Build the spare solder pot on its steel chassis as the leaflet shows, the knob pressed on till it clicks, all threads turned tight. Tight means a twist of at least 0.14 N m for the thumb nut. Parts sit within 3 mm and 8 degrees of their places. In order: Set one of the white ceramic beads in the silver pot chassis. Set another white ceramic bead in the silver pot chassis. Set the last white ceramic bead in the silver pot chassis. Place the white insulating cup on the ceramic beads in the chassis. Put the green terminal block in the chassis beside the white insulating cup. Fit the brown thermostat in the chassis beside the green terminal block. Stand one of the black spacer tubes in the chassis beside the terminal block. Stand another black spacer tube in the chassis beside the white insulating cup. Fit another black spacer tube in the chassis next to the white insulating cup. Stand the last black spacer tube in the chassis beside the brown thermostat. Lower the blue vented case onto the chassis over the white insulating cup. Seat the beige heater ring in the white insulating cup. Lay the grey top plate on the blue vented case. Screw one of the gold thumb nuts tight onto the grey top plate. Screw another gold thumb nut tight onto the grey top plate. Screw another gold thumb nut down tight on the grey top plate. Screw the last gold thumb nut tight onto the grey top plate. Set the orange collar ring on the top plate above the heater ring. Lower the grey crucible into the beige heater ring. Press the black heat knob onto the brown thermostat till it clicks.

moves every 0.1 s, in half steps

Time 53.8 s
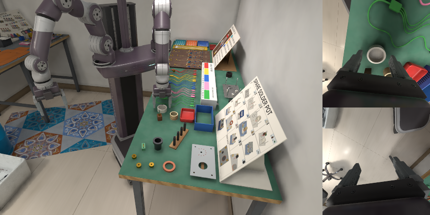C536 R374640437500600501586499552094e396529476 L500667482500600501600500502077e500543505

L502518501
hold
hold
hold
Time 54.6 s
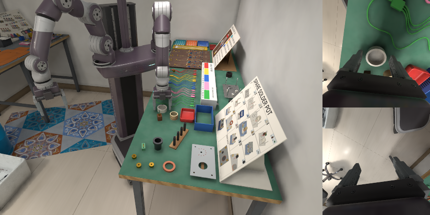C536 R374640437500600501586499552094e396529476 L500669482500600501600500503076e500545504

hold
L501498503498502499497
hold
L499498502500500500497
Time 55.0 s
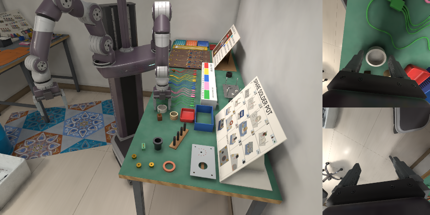C536 R374640437500600501586499552094e396529476 L500669482500600501600499502068e500545504

hold
L502500501500500500497
hold
L501498503499500502497
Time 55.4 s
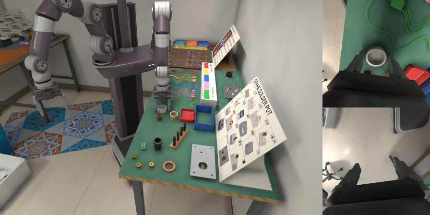C536 R374640437500600501586499552094e396529476 L500669482500600501600500502062e500545504

hold
L501498503500500500497
hold
L502500501500500500497
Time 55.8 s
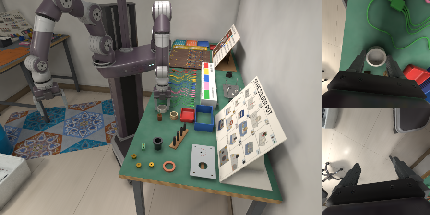C536 R374640437500600501586499552094e396529476 L500669482500600501600500502056e500545504

hold
L501498503500500500497
hold
L501498503500500500497
hold
L499500502
hold
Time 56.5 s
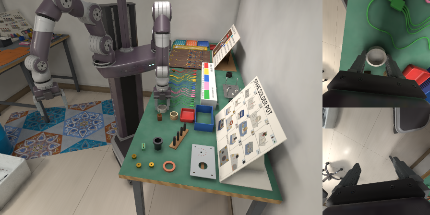C536 R374640437500600501586499552094e396529476 L500669482500600501600500502055e500545504

hold
L501480503
L501454503
L502426501
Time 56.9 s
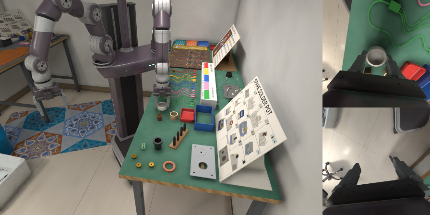C536 R374641437500600501586499552094e396529476 L500663482500600501600500502055e500542506

L505408503
L526410514
L555428525
L581458532
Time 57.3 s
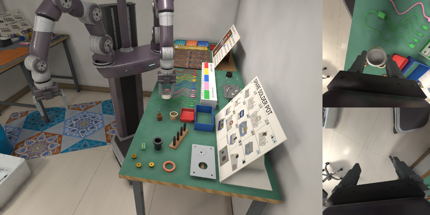C536 R373640437500600501586499552094e396529476 L508646485500600500600500502055e503528518

L599484539
L604496542501500498500
L605496543
L604496545
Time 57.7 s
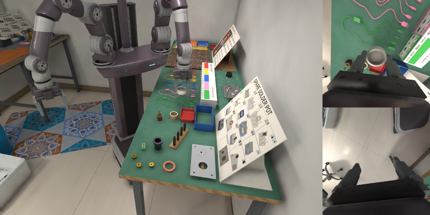C536 R374640437500600501586499552094e396529475 L530645493499600500600501502055e515526524

L604496545
L606496546501502498500
L604498545
L605498543
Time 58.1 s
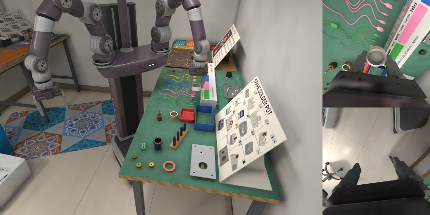C536 R374640437500600501586499552094e396529475 L552644502498600500600502501055e527527529

L605496543502500497500
L604496545
L604496545
L604496545
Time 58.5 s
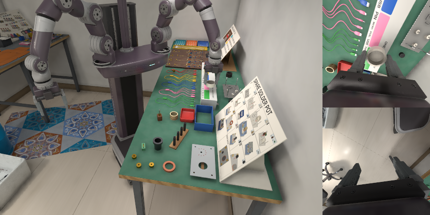C536 R374640437500600501586499552094e396529475 L574643510498600500600502501055e539530534

L604496545
L604496545
L604496545501502498500
L603496544
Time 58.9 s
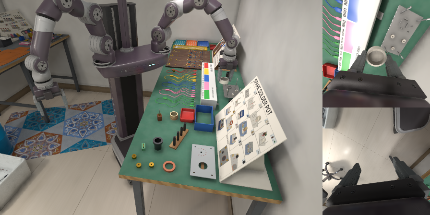C536 R374640437500600501586499552094e396529475 L596643519498600500600502500055e551536539

L601498543
L588516537
L567536528
L539556517
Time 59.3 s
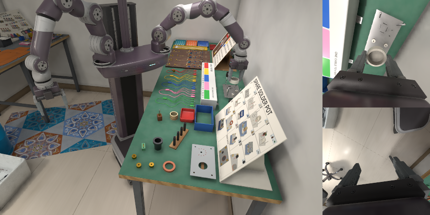C536 R374640438500600501586499552094e396529475 L613648525498600500600502500055e562546542

L515566510
L502560504
L499542502
L499522502
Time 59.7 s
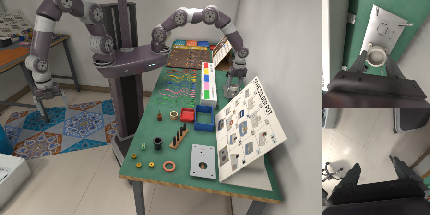C536 R374640438500600501586499552094e396529476 L614660526499600501600501500055e566554542

hold
hold
L499498502
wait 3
L497498501
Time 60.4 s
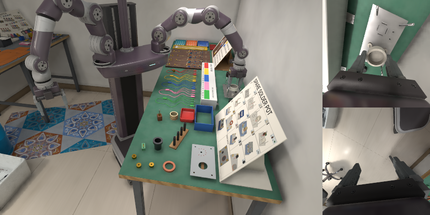C536 R374640438500600501586499552094e396529476 L614660526499600501600501500055e566555542

hold
hold
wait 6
L499504502
L499512502
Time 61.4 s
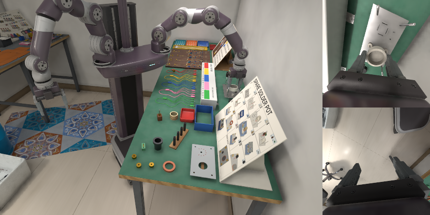C536 R374640438500600501586499552094e396529476 L614661526499600501600501500055e566555542

L499516502
L499516502
L499510502
L499502502501500498509
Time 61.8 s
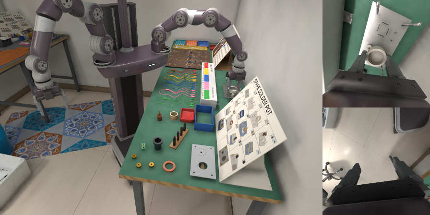C536 R374640438500600501586499552094e396529476 L614664526499600501600501500058e567558541

hold
hold
hold
L499478502
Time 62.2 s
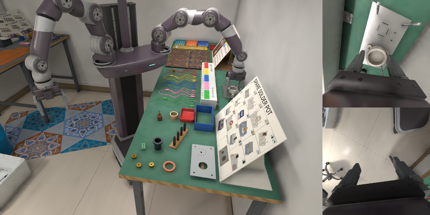C536 R374640437500600501586499552094e396529476 L614664526500600501600500500064e567558541

L496454500
L485430493
L472420485500500500497
L445444467499498502500
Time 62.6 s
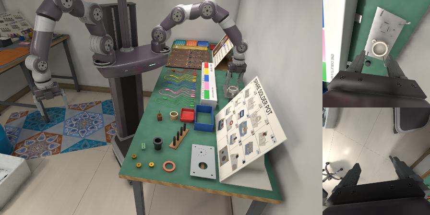C536 R374640438500600501586499552094e396529476 L610649523501600501600499500061e562547541

L419476449499498502500
L406494443499498502500
L404498442499498502496
L404500442499496502500
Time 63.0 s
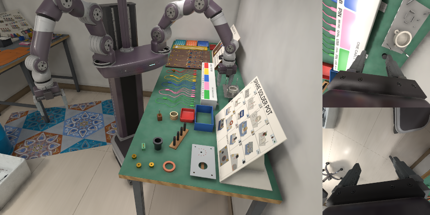C536 R374640437500600501586499552094e396529475 L590648511500600501600500502057e551539535

L403500443
L405500445499498502500
L406500443499496502497
L404500442
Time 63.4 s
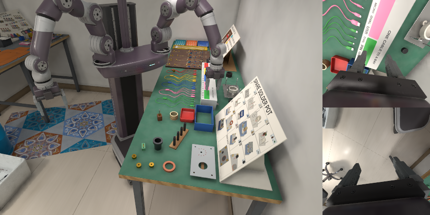C536 R374640437500600501586499552094e396529476 L570648499501600501600499505054e540535528

L403500443499498502500
L403500443499498502500
L404500442499496502497
L403500443
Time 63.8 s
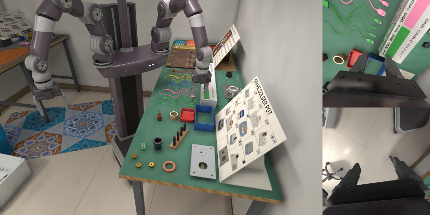C536 R374640437500600501586499552094e396529476 L549648486501600501600499507051e529533520

L405500445498498503497
L405500445498496503500
L404500442
L404500442499498502500
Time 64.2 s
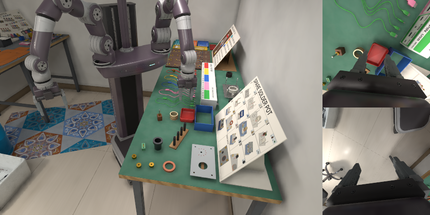C536 R374640437500600501586499552094e396529476 L529648474501600501600499509048e517534513

L406500443498498503496
L404500446498496503500
L405500445
L405500445499498502500
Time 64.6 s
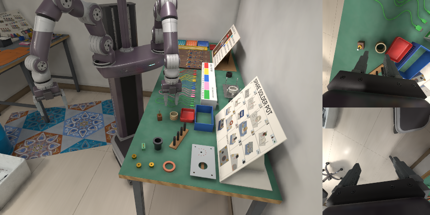C536 R374640437500600501586499552094e396529476 L509649462501600501599499512044e506537507

L405500445499496502497
L404498442
L404500442499498502500
L405500445499498502500
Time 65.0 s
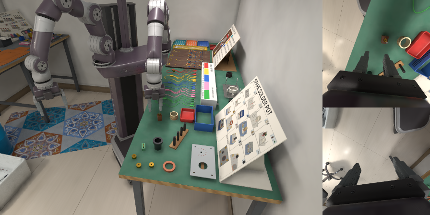C536 R374640437500600501586499552094e396529476 L489649449501600502599499514041e494543500

L407502446496496502496
L418516450
L431532459499498502500
L458540476
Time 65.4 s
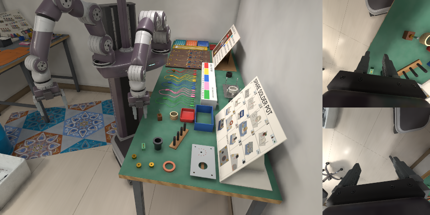C536 R374640437500600501586499552094e396529476 L472653439501600502599499516037e485553494

L484538492
L497522501
hold
L499498502
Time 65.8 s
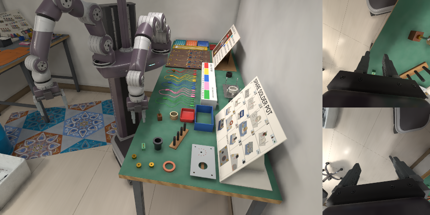C536 R374640437500600501586499552094e396529476 L472658439500600501599500516037e483558493

hold
B501500500
B509497499
B523493498
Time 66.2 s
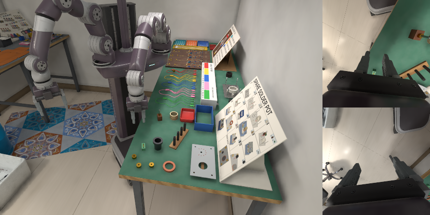C536 R374640436500600501586500552094e396529474 L472657437500600500599500516037e484558491

B537489497
B546486496
B548485495
B545486496
